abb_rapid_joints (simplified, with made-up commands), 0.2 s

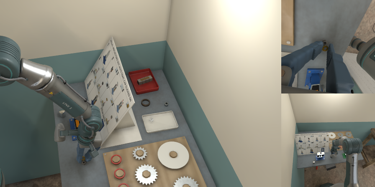R joints -20 44 105 -1 44 -92, 482 157 29, -22 -9 -97, -89 -38 24, 17. Torso joints 244. Base. Camera 767 -478 1145, -6 68 -73, 99 13 4
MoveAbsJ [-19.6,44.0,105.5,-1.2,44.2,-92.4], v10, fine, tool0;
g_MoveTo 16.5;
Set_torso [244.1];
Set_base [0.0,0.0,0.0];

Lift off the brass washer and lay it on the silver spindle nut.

MoveAbsJ [-18.8,44.5,105.3,-1.4,43.8,-92.9], v40, fine, tool0;
g_MoveTo 13.9;
Set_base [0.1,0.0,0.0];
